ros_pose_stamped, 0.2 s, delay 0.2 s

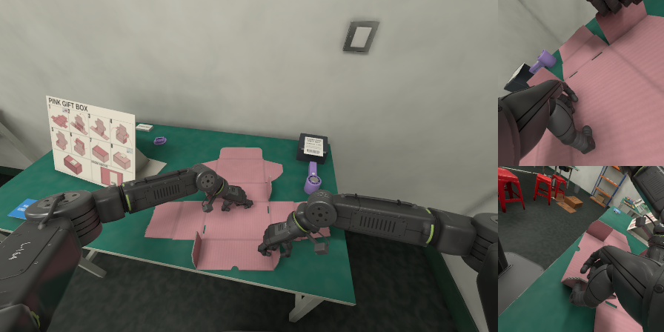R 335 -70 43, -25 0 -97, 8 100 -3, 10, tips 14 24 91, 15 55 92, 5 36 62, -8 34 56, -18 33 50. L 507 44 2, 0 3 -100, -17 98 3, 32, tips 12 -9 91, 13 -70 91, 5 -37 63, -8 -34 56, -18 -33 50. Base. Camera 132 0 603, 70 0 -71, 0 -100 0
right_pose: {position: {x: 0.3350, y: -0.0698, z: 0.0427}, orientation: {x: -0.043, y: -0.991, z: 0.008, w: 0.124}}
right_gripper: {position: 0.0097}
right_thumb: {thumb_x: 0.0144, thumb_y: 0.0236, thumb_z: 0.0908}
right_index: {index_x: 0.0148, index_y: 0.0552, index_z: 0.0917}
right_middle: {middle_x: 0.0051, middle_y: 0.0365, middle_z: 0.0622}
right_ring: {ring_x: -0.0083, ring_y: 0.0339, ring_z: 0.0556}
right_little: {little_x: -0.0182, little_y: 0.0328, little_z: 0.0503}
left_pose: {position: {x: 0.5069, y: 0.0441, z: 0.0019}, orientation: {x: -0.087, y: 0.996, z: 0.017, w: 0.000}}
left_gripper: {position: 0.0318}
left_thumb: {thumb_x: 0.0122, thumb_y: -0.0092, thumb_z: 0.0911}
left_index: {index_x: 0.0128, index_y: -0.0704, index_z: 0.0912}
left_middle: {middle_x: 0.0048, middle_y: -0.0369, middle_z: 0.0627}
left_ring: {ring_x: -0.0084, ring_y: -0.0336, ring_z: 0.0557}
left_little: {little_x: -0.0182, little_y: -0.0329, little_z: 0.0500}
base: {forward: 0.0000, left: 0.0000, turn_left: 0.000}

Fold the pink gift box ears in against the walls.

right_pose: {position: {x: 0.3356, y: -0.0699, z: 0.0424}, orientation: {x: -0.043, y: -0.991, z: 0.008, w: 0.124}}
right_gripper: {position: 0.0098}
right_thumb: {thumb_x: 0.0134, thumb_y: 0.0206, thumb_z: 0.0908}
right_index: {index_x: 0.0151, index_y: 0.0476, index_z: 0.0918}
right_middle: {middle_x: 0.0051, middle_y: 0.0363, middle_z: 0.0626}
right_ring: {ring_x: -0.0083, ring_y: 0.0338, ring_z: 0.0556}
right_little: {little_x: -0.0173, little_y: 0.0324, little_z: 0.0499}
left_pose: {position: {x: 0.5057, y: 0.0451, z: -0.0048}, orientation: {x: -0.087, y: 0.996, z: 0.023, w: -0.003}}
left_gripper: {position: 0.0348}
left_thumb: {thumb_x: 0.0122, thumb_y: -0.0093, thumb_z: 0.0911}
left_index: {index_x: 0.0117, index_y: -0.0768, index_z: 0.0937}
left_middle: {middle_x: 0.0049, middle_y: -0.0364, middle_z: 0.0626}
left_ring: {ring_x: -0.0084, ring_y: -0.0340, ring_z: 0.0559}
left_little: {little_x: -0.0173, little_y: -0.0329, little_z: 0.0498}
base: {forward: -0.0001, left: 0.0002, turn_left: 0.000}
